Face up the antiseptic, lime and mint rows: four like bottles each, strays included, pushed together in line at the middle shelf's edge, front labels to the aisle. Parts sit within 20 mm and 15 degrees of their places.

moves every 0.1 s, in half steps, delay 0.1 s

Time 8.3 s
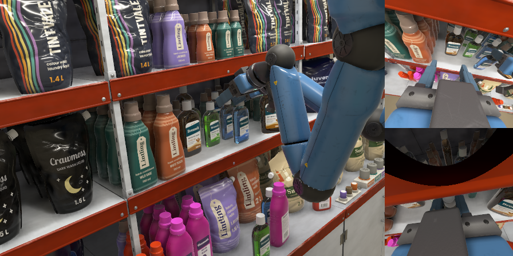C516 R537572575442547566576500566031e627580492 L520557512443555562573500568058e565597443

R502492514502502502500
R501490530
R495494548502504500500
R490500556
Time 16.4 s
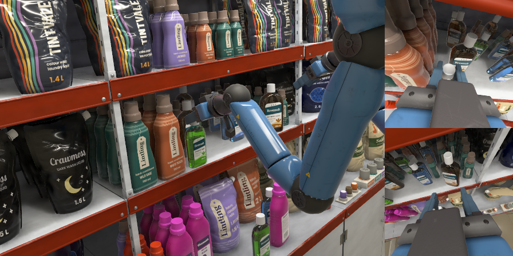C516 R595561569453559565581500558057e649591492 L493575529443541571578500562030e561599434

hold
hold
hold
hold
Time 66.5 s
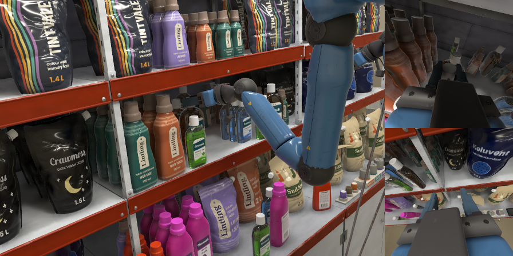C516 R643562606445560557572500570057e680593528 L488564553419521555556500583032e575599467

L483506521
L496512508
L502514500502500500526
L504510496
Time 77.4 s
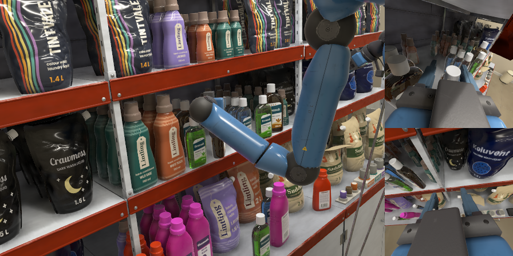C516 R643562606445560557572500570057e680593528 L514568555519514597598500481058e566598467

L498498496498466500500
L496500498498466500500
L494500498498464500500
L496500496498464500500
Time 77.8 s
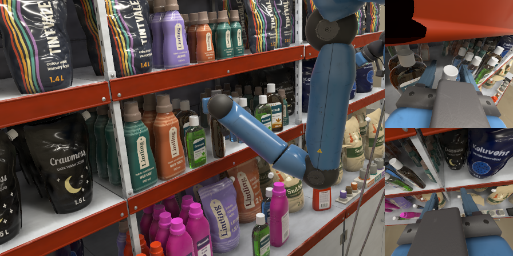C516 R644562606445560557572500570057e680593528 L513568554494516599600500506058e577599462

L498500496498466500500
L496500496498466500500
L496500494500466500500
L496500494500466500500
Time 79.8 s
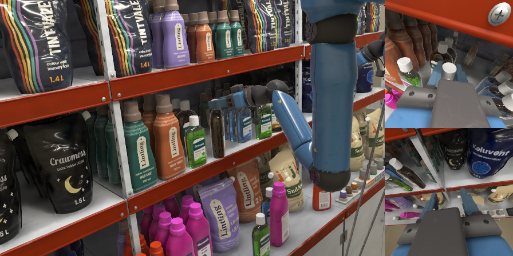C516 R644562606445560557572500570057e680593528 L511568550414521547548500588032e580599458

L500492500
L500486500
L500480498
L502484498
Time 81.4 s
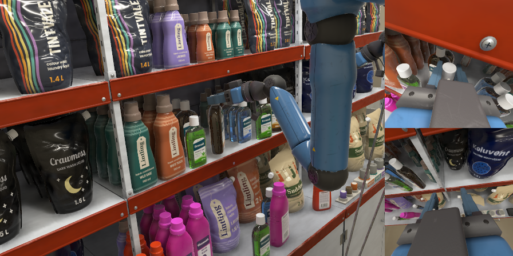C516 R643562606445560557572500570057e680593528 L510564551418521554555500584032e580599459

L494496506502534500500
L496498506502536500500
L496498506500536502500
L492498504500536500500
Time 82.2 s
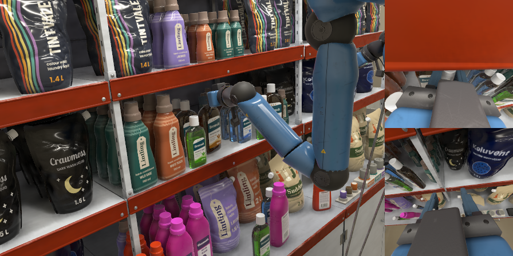C516 R644562606445560557572500570057e680593528 L505564552457521588590500544032e580599461

L458502487500512500500
L472506493
L488512496
L500516498502500500526
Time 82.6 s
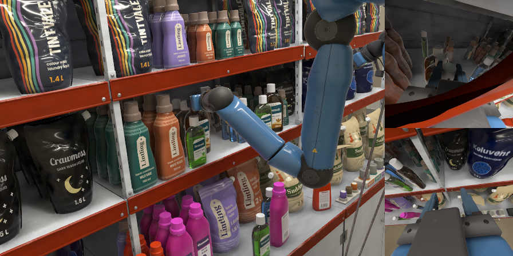C516 R643562606445560557572500570057e680593528 L495565550466521592594500534032e573599464

L504510498
L502500498500500500500
hold
hold
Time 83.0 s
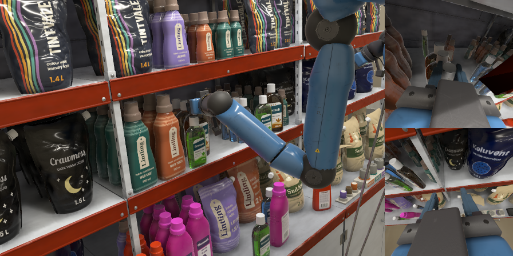C516 R644562606445560557572500570057e680593528 L495567549466520592594500534037e574599464

hold
hold
hold
L506500484
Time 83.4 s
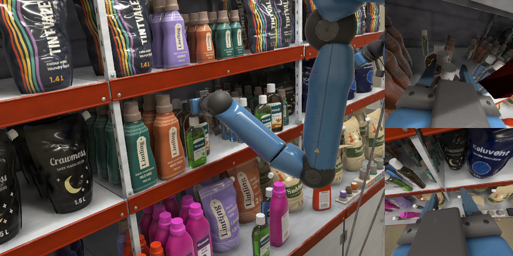C516 R643562606445560557572500570057e680593527 L495568549467520592594500534058e574599464

L511498468
L515496460
L515496460
L509492478498496498500
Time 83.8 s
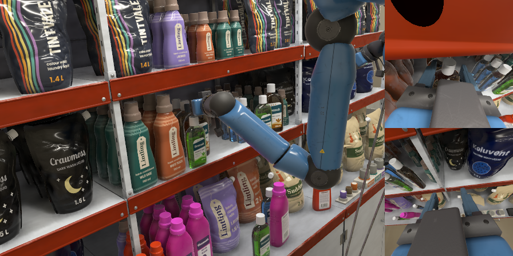C516 R643562606445560557572500570057e680593528 L497567544466521592594500534058e577599462

L498488500496490498500
L491486520498482500500
L487484528504472502500
L489482524512470506500
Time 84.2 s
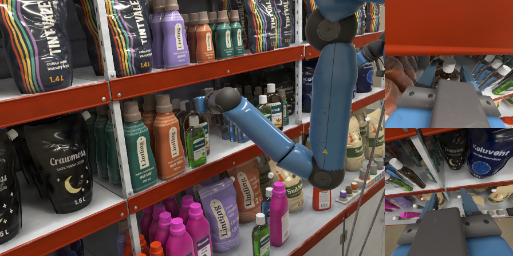C516 R644562606445560557572500570057e680593528 L497565543460522589591500542058e578599461

L492482516516472510500
L492480510520472513500
L492480510522474515500
L494480516519474517500
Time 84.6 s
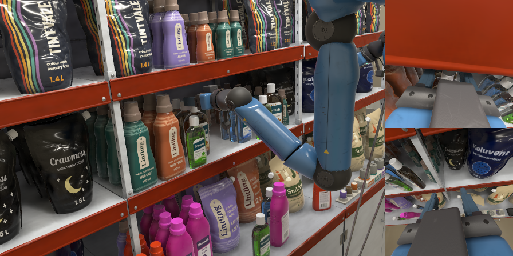C516 R644562606445560557572500570057e680593528 L495561547439509579579500561058e582599459

L495480524517476517487
L499484532512478514500
L501486540508478512500
L499488546508478510500
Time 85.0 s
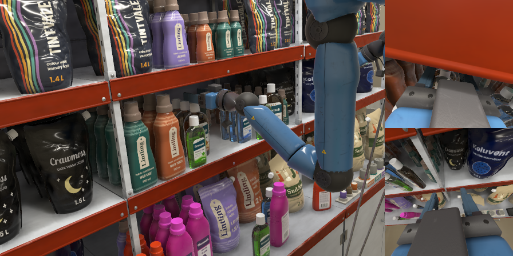C516 R643562606445560557572500570057e680593528 L494557552426492567567500574058e582599458

L494494560506476506500
L486498576502474502500
L471504585498476496500
L455512587494480490500
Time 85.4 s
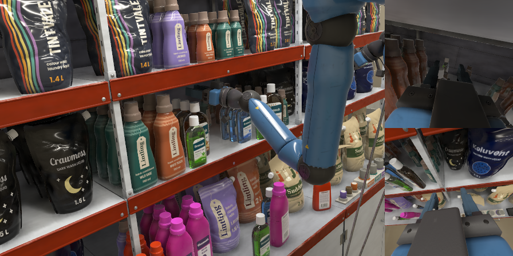C516 R644562606445560558572500570057e680593528 L493556566416486552552500585045e574599471

L441518582492484486500
L430522572492486484500
L420524560493488482500
L412526551493488480500
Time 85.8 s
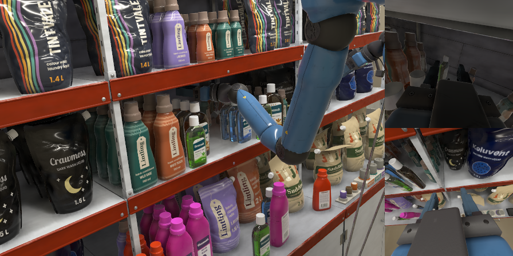C516 R644562606445560557572500570057e680593528 L480559585408496540540500592045e565592494

L409528543491488480500
L407532537491490478500
L411538533493492478500
L419540528495492482500
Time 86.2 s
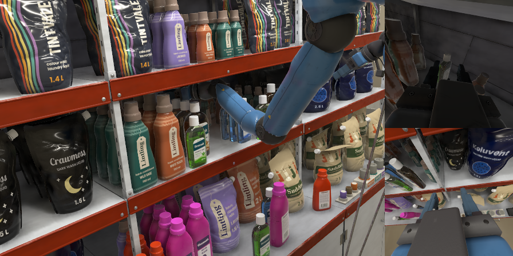C516 R644562606445560557572500570057e680593528 L461565596406512531531500595045e553580510

L441534516496496488500
L464524507498498492500
L482514501
L492504498500500498500
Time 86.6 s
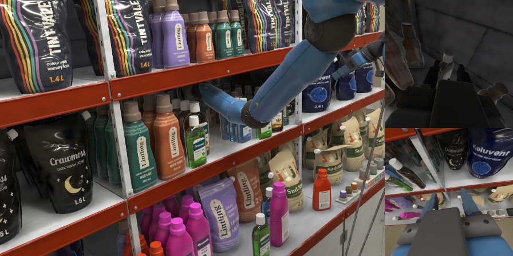C516 R643562606445560557572500570057e680593528 L447573601406521527527500596045e544570517

hold
hold
hold
hold
hold
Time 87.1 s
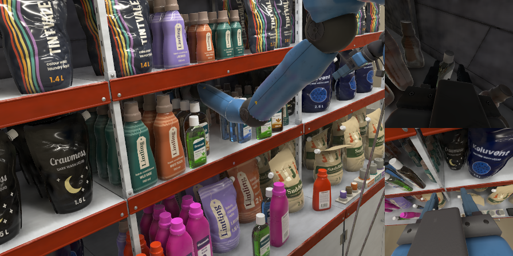C516 R644562606445560557572500570057e680593528 L446573600406522527527500596045e544570518

L488500502498502498500
L472502503498504494500
L456502505498504494500
L446504508498504494500
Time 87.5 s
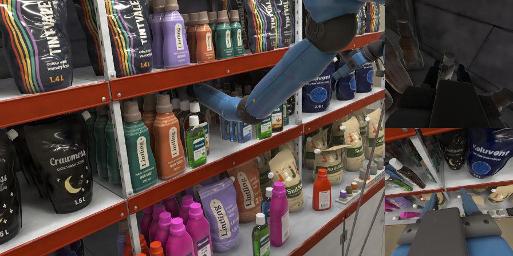C516 R644562606445560557572500570057e680593528 L442574601407525528529500596045e542568518

L448502512498504494500
L454500513
L466500511
L480498507
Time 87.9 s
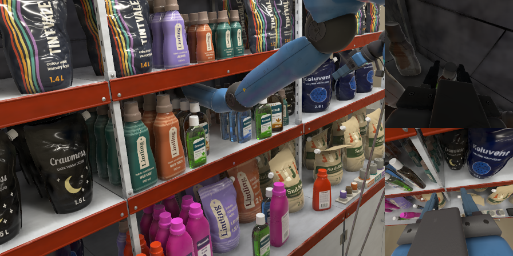C516 R643562606445560557572500570057e680593528 L431574604409528529531500595045e534557522

L492498502
hold
hold
L500498500500500500470
hold
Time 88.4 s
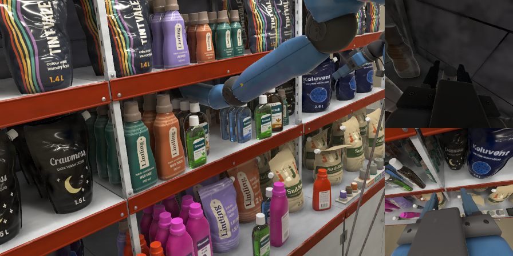C516 R644562606445560557572500570057e680593528 L429574604409528529531500595045e531553524

hold
hold
hold
hold
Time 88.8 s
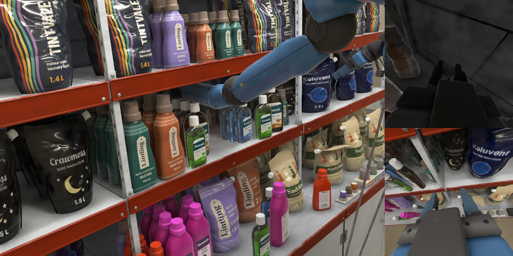C516 R643562606445560557572500570057e680593528 L429574604409528529531500595030e531553524

hold
L500494498
L500488498
L500482500
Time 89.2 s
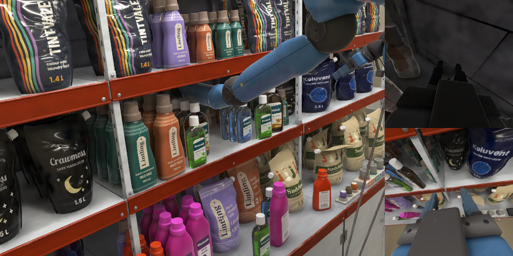C516 R643562606445560557572500570057e680593528 L429574604409528529531500595030e531553524

L500482500
hold
L502492498
hold
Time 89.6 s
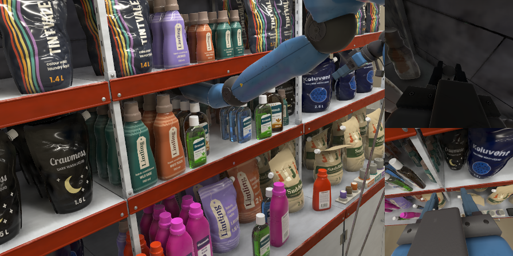C516 R643562606445560557572500570057e680593528 L429572604409528529531500595030e531553524

hold
L516496494502498502500
L534496487502494502500
L553496480500492500500
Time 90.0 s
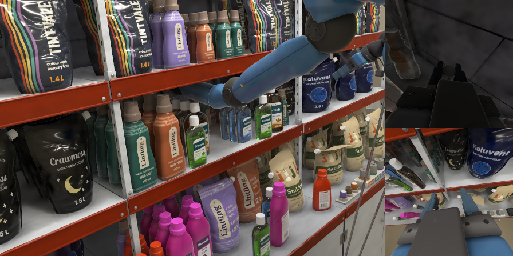C516 R643562606445560557572500570057e680593528 L430571604408528529530500595030e532555523

L563494474500492500500
L569496476500492502500
L569496480500492502500
L570498488
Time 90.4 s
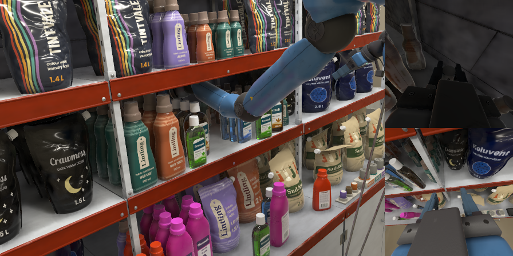C516 R643562606445560557572500570057e680593528 L443571599407528524525500597030e541567519

L572498496
L568498500500502500500
L566498500500506500500
L568498496500514502500
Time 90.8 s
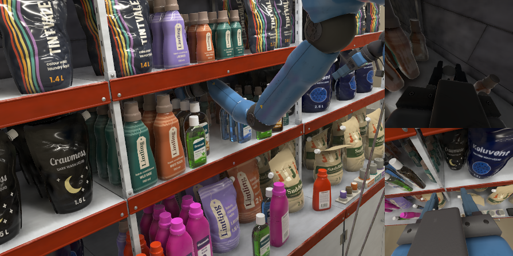C516 R643562606445560557572500570057e680593528 L458571598407528523524500597030e550574516

L570496490500520502500
L569496482502520500500
L567498474502520500500
L563500468500518500500
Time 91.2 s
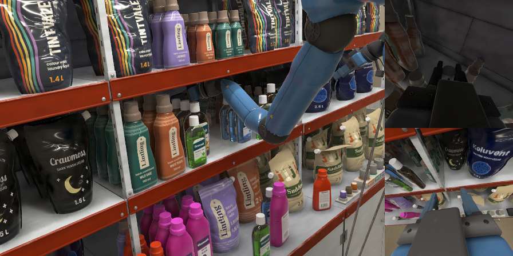C516 R643562606445560557572500570057e680593528 L474571596410528535536500593030e558583507

L559498464500514502500
L559496462500510502500
L559498458500508500500
L558496452500506500500
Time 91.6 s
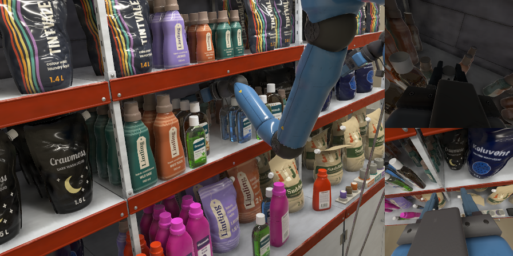C516 R643562606445560557572500570057e680593528 L488571588415527545547500588030e565591496

L558494446
L560490434500496500500
L562488424500488500500
L558488424500476500500
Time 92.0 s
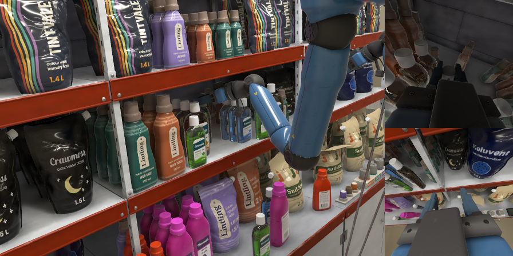C516 R643562606445560557572500570057e680593528 L501570575416528547548500588030e572596484

L548488431500468502500
L538492447500464502500
L527498463500462500500
L521502475500462500500
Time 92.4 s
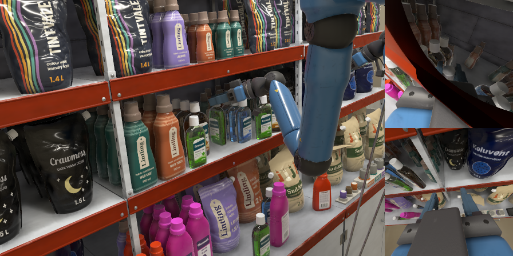C516 R644562606445560557572500570057e680593528 L512568560408527528529500596030e577597479

L518504485502464500500
L518508493502464500500
L518512497500464500500
L514514498500472500500
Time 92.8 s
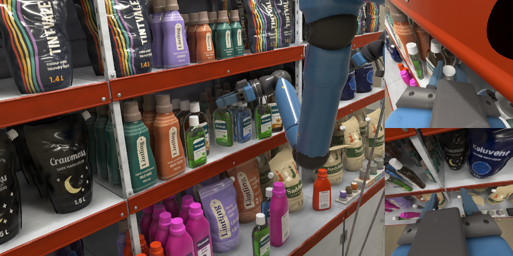C516 R643562606445560557572500570057e680593528 L516569556404527502502500600030e578595488

L512514498500482500500
L506516498500490500500
L502518498500496500515
L500512496
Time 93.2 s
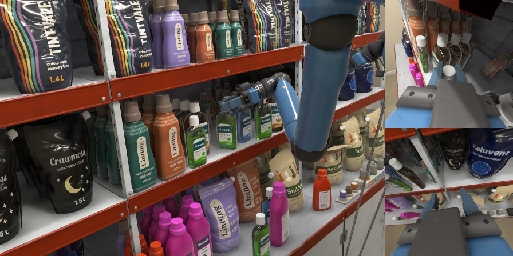C516 R644562606445560557572500570057e680593528 L519573556405527486486500599030e578593493

hold
hold
hold
hold
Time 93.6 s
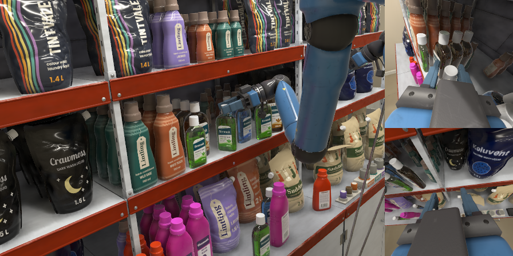C516 R644562606445560557572500570057e680593528 L519574556405527486485500599045e578594492

hold
hold
L500498502500510500511
L500498504500522500500
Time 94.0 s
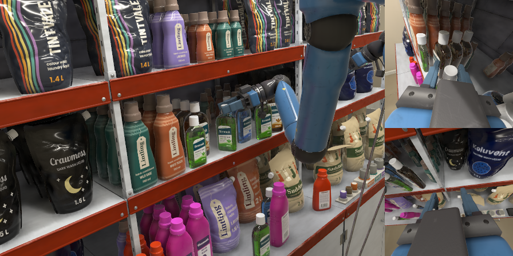C516 R643562606445560557572500570057e680593528 L519575556405527486485500599045e578594492

L500500502500528498500
L500500502500532498500
L500500504500536498500
L502500506500536498500
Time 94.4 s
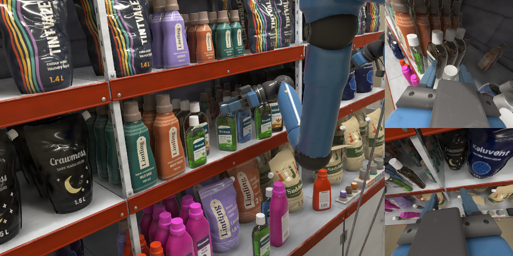C516 R644562606445560557572500570057e680593528 L519574557404528506506500600056e578596484

L502498504500534500500
L502500504500534500500
L502500506500536500500
L502500504500536500500
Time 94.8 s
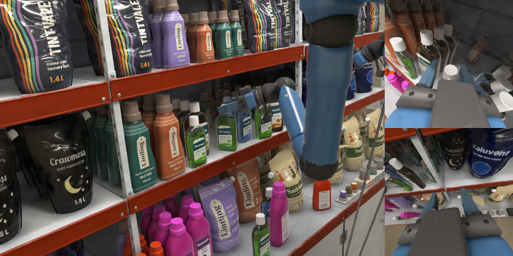C516 R644562606445560557572500570057e680593528 L519575558410529531532500595056e579599472

L502500502498534498500
L502500504498534498500
L504500504500536500500
L504500504500536500500
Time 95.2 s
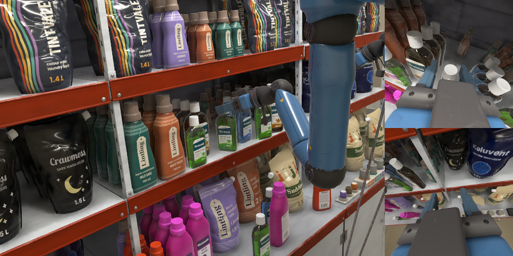C516 R644562606445560557572500570057e680593528 L520575559422531554557500582056e579599461

L504498504500534498500
L504498504500534498500
L504500502498536500500
L504500502498536500500
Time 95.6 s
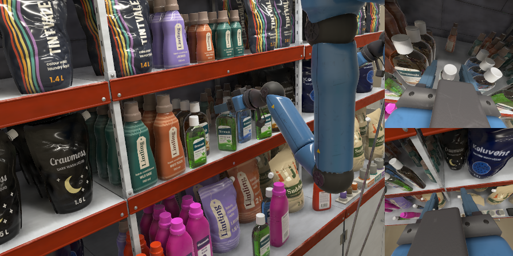C516 R644562606445560557572500570057e680593528 L520575560439531573577500564056e582599455

L504500502500534498500
L504500504500534498500
L506500504498536500500
L506500502498536500500
